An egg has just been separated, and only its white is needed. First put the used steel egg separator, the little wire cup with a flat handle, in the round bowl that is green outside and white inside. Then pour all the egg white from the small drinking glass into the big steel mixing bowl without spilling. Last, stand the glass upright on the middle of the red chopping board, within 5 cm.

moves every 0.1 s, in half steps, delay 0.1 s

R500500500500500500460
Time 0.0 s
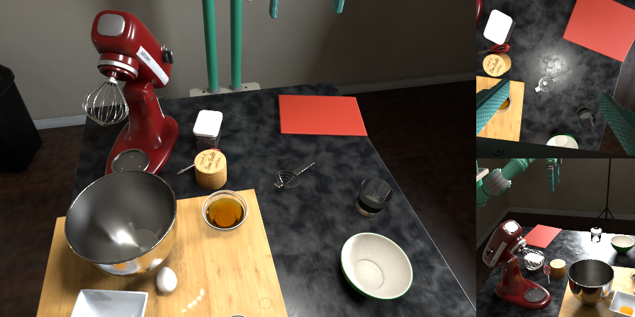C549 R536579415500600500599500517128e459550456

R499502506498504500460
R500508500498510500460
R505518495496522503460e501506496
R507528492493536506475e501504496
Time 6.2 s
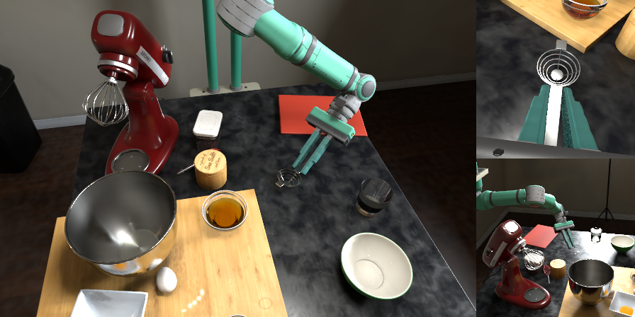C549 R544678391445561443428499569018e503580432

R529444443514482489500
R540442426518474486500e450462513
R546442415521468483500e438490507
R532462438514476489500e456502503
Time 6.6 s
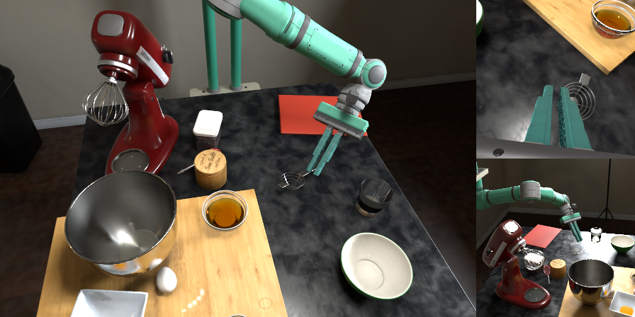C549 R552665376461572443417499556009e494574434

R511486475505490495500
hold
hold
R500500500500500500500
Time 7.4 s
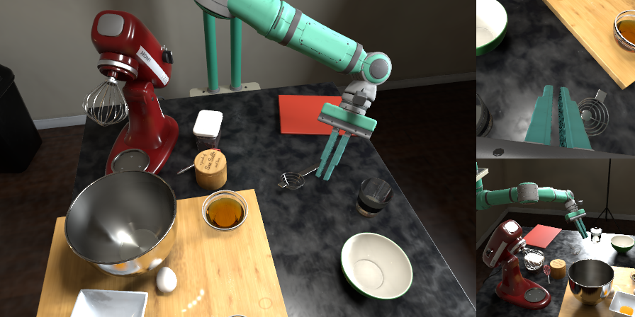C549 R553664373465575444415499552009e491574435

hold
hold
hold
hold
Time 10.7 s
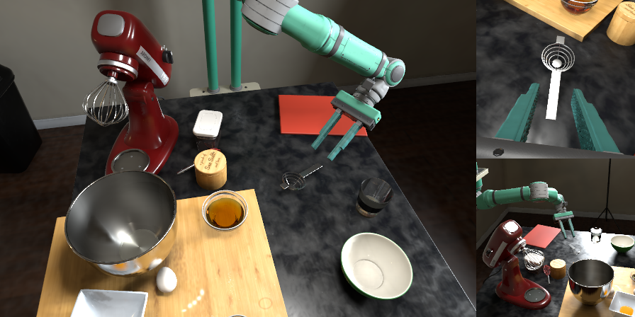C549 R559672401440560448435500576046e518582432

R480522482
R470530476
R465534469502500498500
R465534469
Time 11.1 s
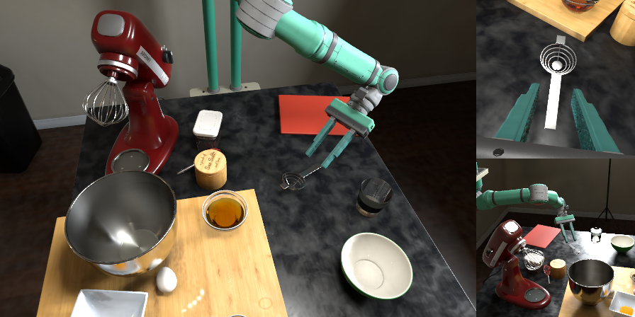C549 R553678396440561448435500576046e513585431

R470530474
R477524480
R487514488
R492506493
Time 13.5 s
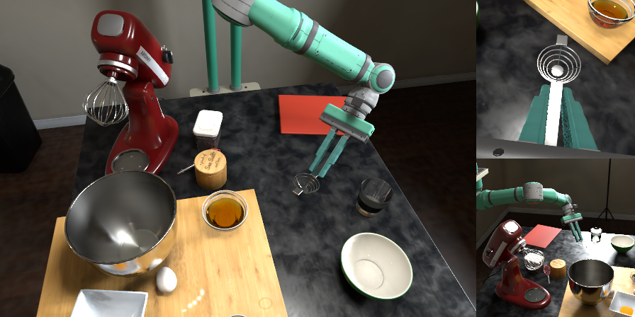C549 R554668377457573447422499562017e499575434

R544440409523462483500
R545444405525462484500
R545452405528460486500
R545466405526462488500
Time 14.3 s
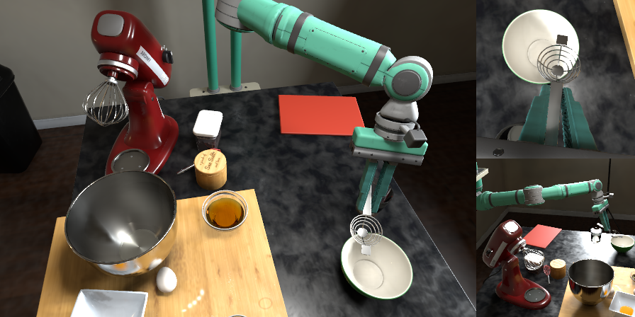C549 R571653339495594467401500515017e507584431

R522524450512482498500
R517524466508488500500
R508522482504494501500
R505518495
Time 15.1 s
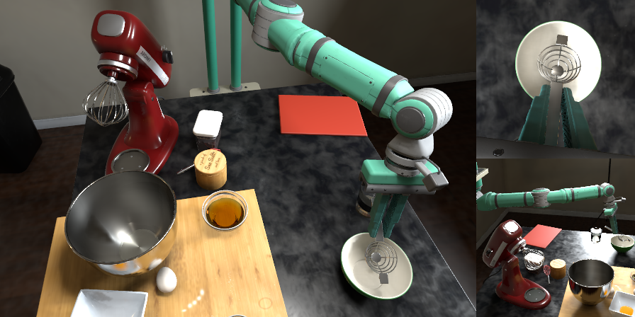C549 R575659331499596473400500504017e523593431

R500504500
R500512498500502500500
R500524498
R500536498
R498542498
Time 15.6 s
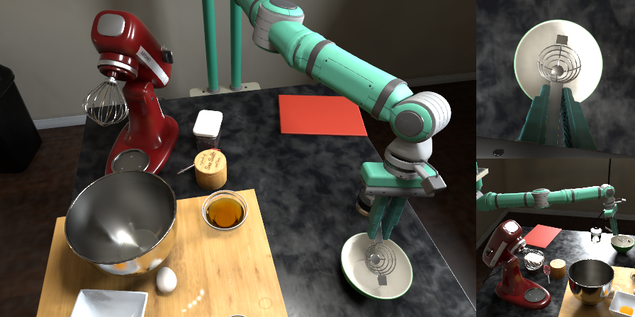C549 R575662331499596474400500505017e524595431

R498540498
R498534498
R500526500
R502514500
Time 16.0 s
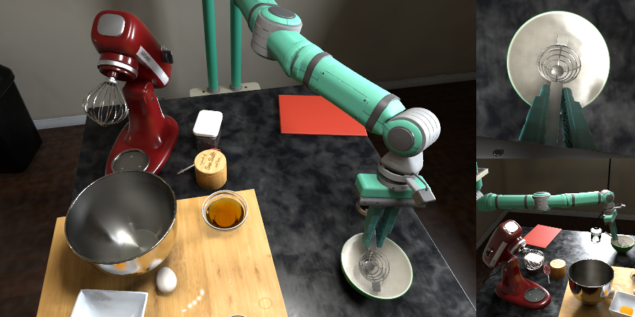C549 R574671330499596474400500505017e523599431

R502508500
hold
hold
hold
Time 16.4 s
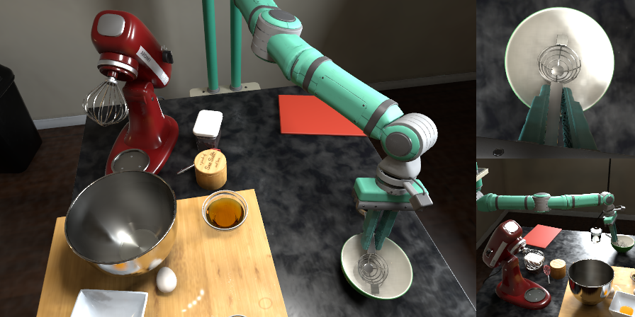C549 R575672330499596473400500505017e523600431

R498500500500500500510
R498500500500500500509
hold
hold
hold
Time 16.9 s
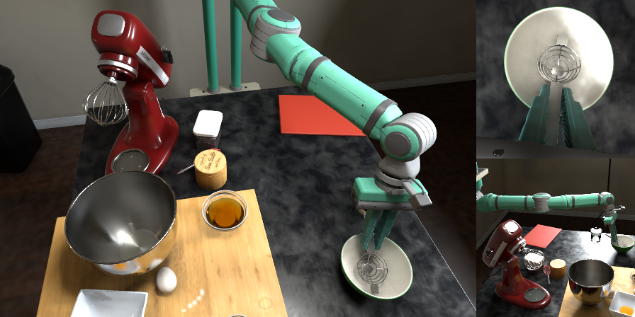C549 R574672330499596473400500504017e523600431

hold
hold
hold
R500496500
R500488502
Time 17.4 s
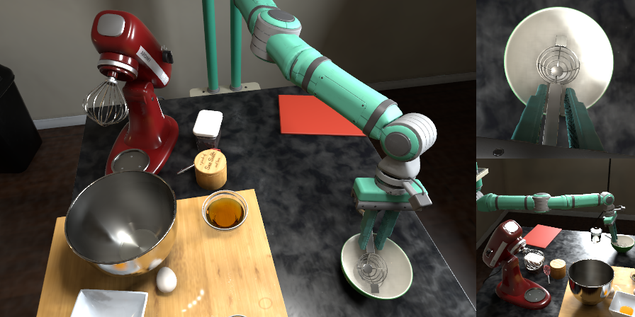C549 R574672330499596473400500505026e523599431

R501476506500502500500
R505464513498504500500
R511452524494506501500
R516446539489512504500
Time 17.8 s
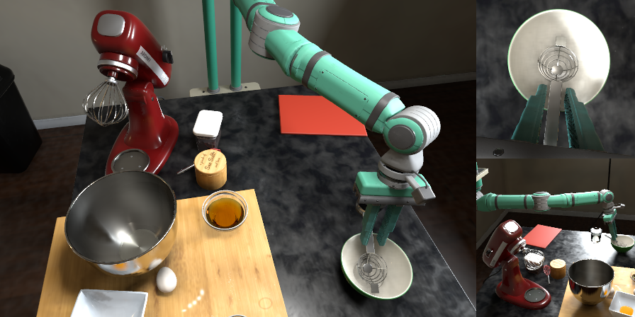C549 R575666333498596472400500507026e519594431

R525446560481518508500
R533456579475524509500
R540468592471530508500
R545482599469534510500
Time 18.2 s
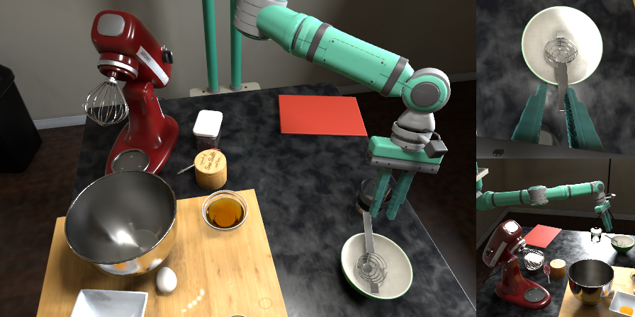C549 R581656346488590459402496522026e512580432

R546494603468534511500
R546506603468534511500
R540512594471532510500
R535518581475526509500
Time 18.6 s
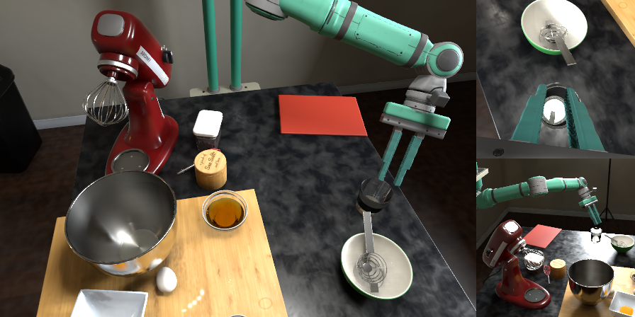C549 R591655368469577443411498545026e526575436

R525516560481520508500
R517514541489514504500
R509508523495508503500
R504502509498504502500
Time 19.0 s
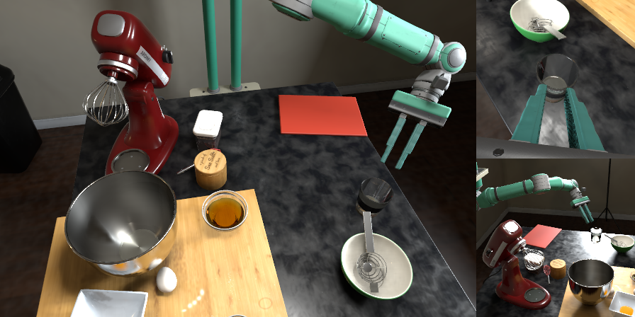C549 R596658379459568439418500557026e537577438

hold
hold
hold
R497506495500500500540
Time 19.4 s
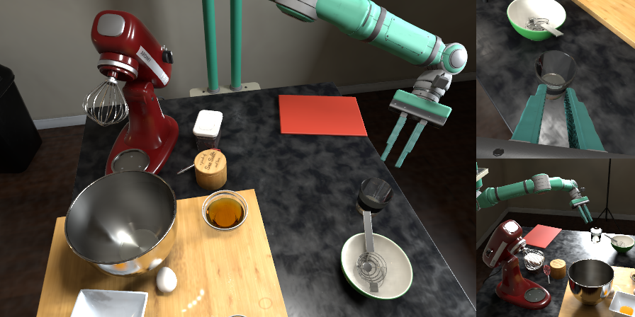C549 R597658380457567440418500558026e537577438

R494512489500500500540
R488522480500500500540
R482530473500500500540
R476540464500500500540
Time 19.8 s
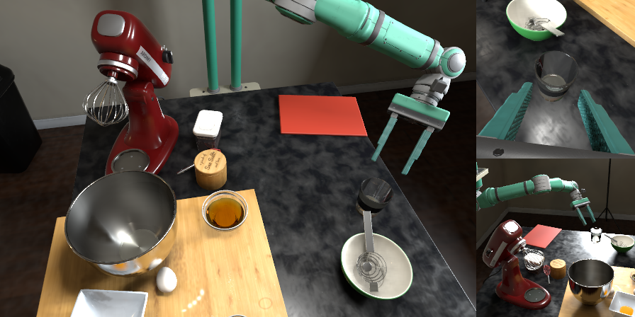C549 R595662377457567440418500558087e536580437

R473546457500498500510
R472548455
R473548457500500498500
R473542461
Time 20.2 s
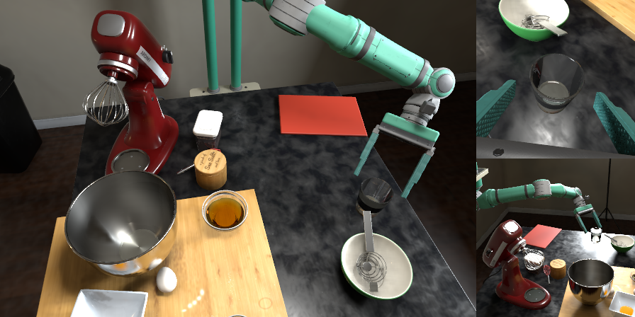C549 R589672368457567439418499557112e533587434

R476540464
R484530471
R488522480
R491512488
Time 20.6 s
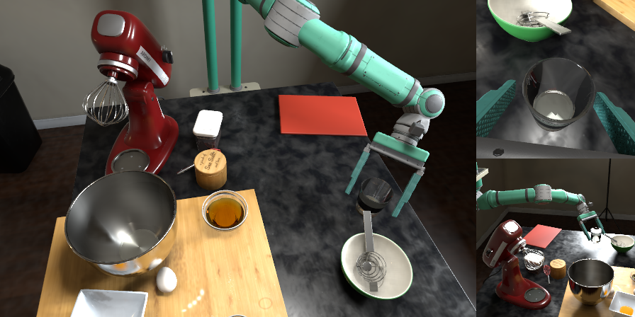C549 R584679361457567440418500558112e531592433

R494506493
R497502496
hold
hold
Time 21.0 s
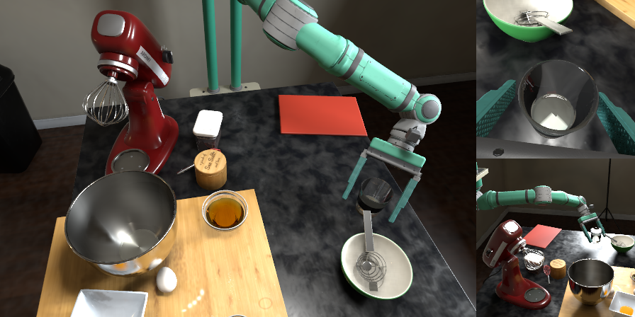C549 R583681360458567439418500557112e531592433

hold
R500500500500500500460
R500500500500500500460
R500500500500500500460
R500500500500500500489
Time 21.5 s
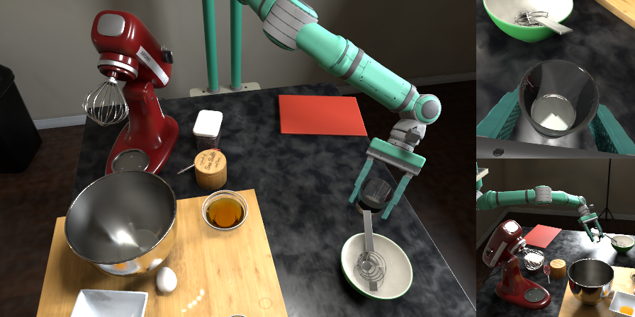C549 R583681360458567439418500557075e531592433

hold
hold
R500496500
R500490500
R500474500
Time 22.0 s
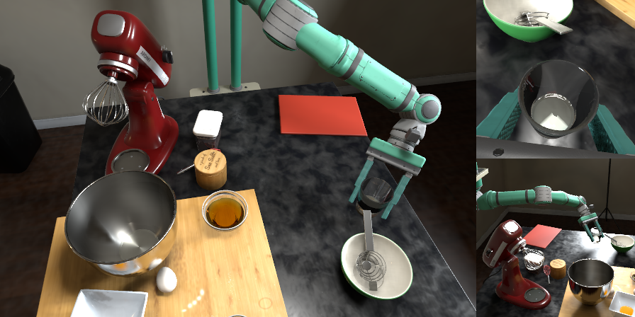C549 R583680360458567439418500557075e531592433

R500456500
R494436499
R483422497500504500500
R468412494500508500500
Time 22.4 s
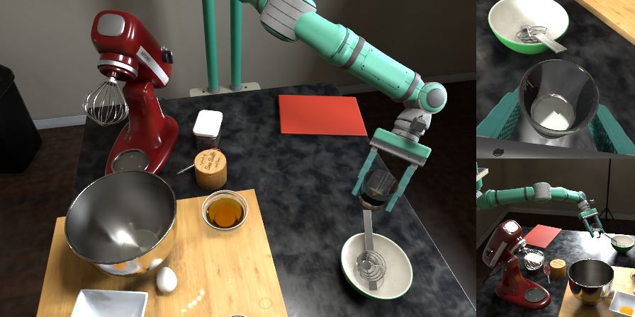C549 R581668359457567440419500558075e528584434

R452410494500510500500
R430410490500514502500
R416412489500518502500e451440510
R407414487500520500500
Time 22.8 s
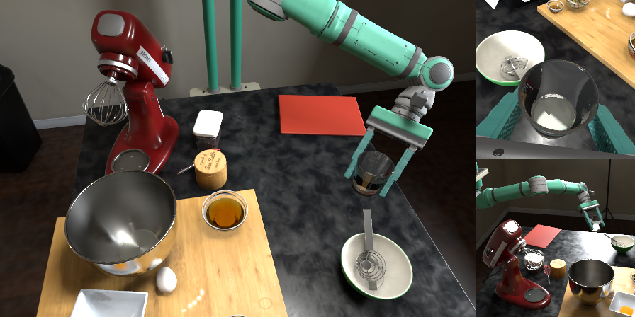C549 R568649358451567444425500566075e518572435

R405414485500520500500
R403418486500522500500
R403418487500522502500
R401424486500520502500
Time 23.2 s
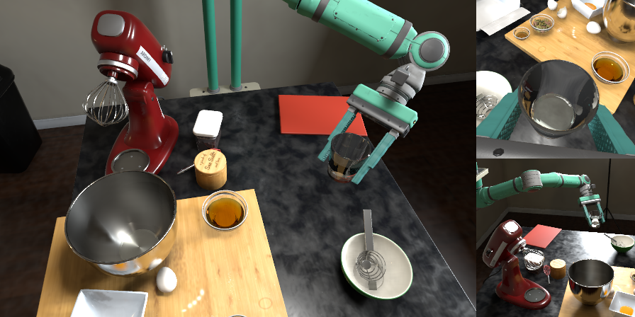C549 R547631355443567452436500576075e507561438

R399434484500520500500
R390448484500520500500e440494504
R387462485498520500500e437504501
R380480482498522502500
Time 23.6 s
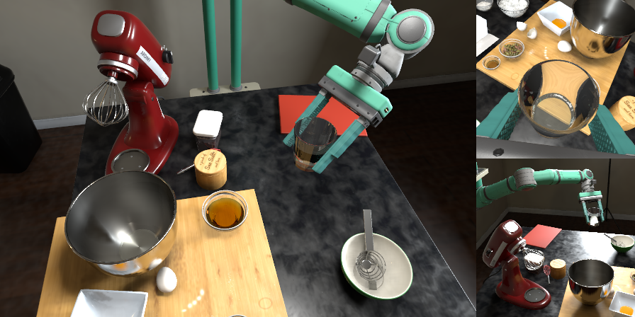C549 R524620352437567461448500585075e494558440

R380490482500520502500
R375498481500520500500
R374498483500520500500
R376498483500520500500
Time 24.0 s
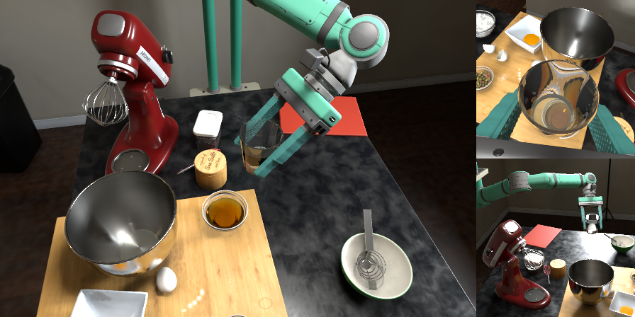C549 R497619349432567471461500592075e483559442

R377498481500520500500
R375498481498520502500
R376498483498520502500
R378496483498520500500
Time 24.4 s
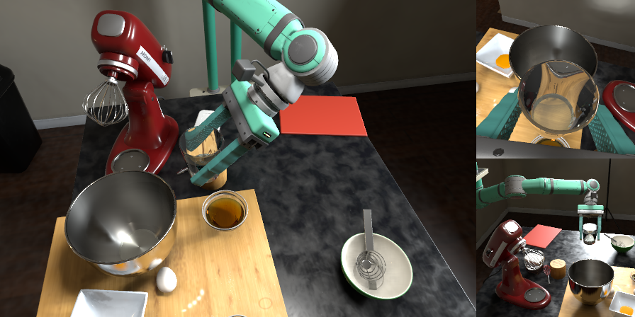C549 R470619346428567482476500597075e475562443

R380498482500520500500
R392500484500516502500
R412498488498514502500
R435498491498510500500
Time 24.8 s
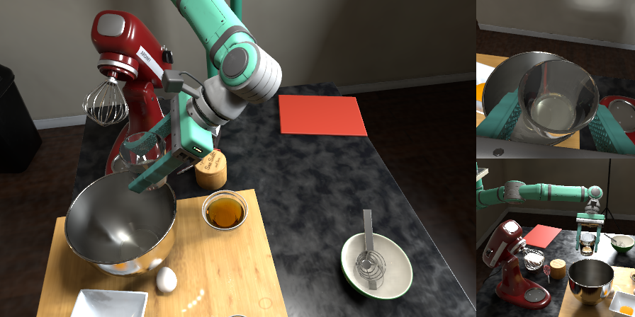C549 R447619343426567492489500599075e472567442

R458498493500506500500
R477496497
hold
R498498500
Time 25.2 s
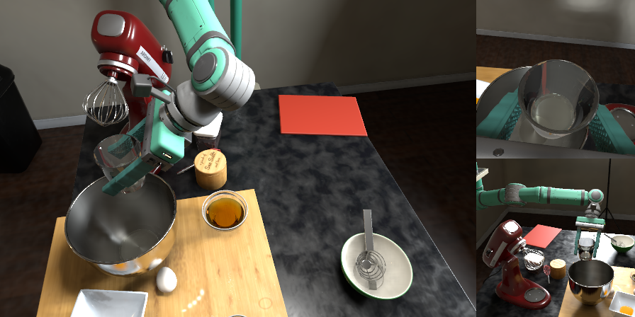C549 R441618342426567494491500600075e471569441

hold
hold
R502500500504498501500
R500500500511492504500
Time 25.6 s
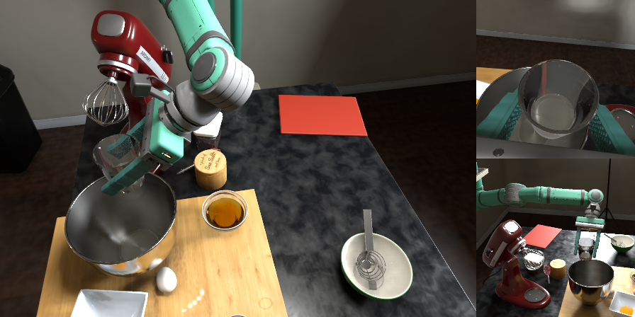C549 R441618342426567494491499600075e472569441

R498504502522484506500
R496504503530478506500
R496506503541470510500
R495506503550464512500
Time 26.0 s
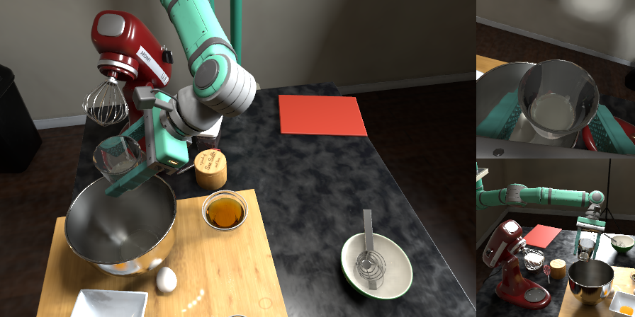C549 R440620343423564496476476594075e473571440

R495508503554462513500
R495508503556462515500
R495508503559462516500
R494506501559462516500
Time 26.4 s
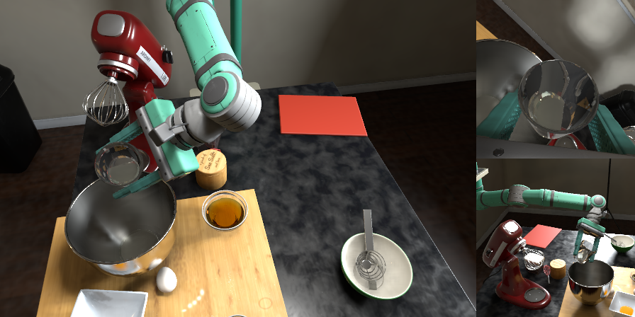C549 R439622343418557499457438566075e476573438

R494504501557464517500
R492504502557466519500
R496504501555468519500e497514496
R496500501553470518500
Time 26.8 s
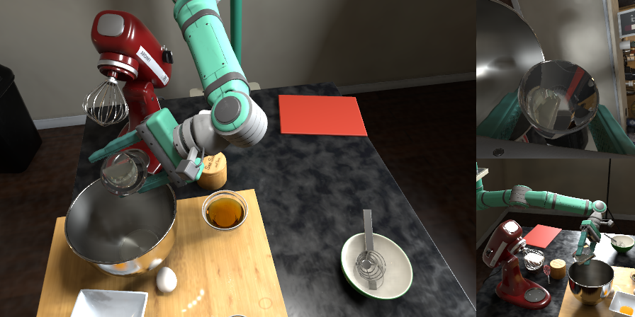C549 R437623344411546499455413522075e478575437

R496498501549474518500
R498494498547478519500
R499494496547482519500e512522491
R500494492547484519500e514530489
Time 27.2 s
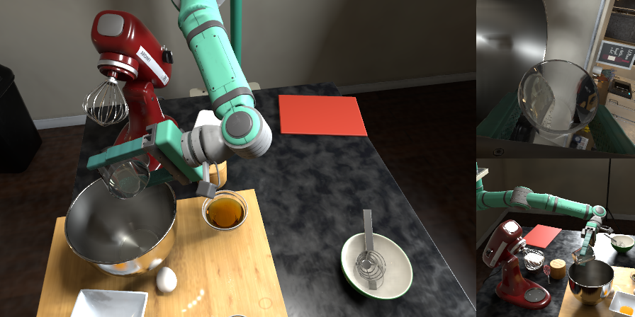C549 R437622343406535498466408482075e479578436

R498496490547486519500
R500492488547486521500e520528490
R499494486547488521500e518534490
R499494486547490521500e522534489
